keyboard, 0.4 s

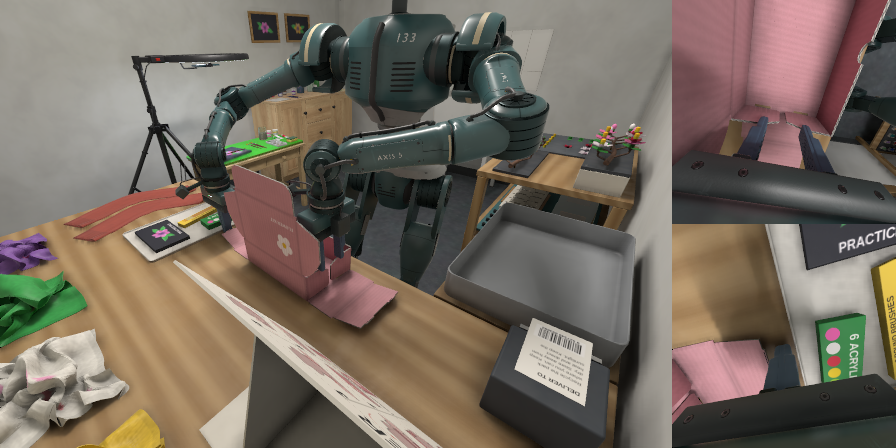R -312 434 728, 0 100 0, -74 0 68, 0. L -20 378 506, 2 100 3, 69 -3 72, 44. Base. Camera 450, -1 51 86, 100 2 0

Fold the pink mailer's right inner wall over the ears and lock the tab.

R> d11 r11 s10 k3 l3
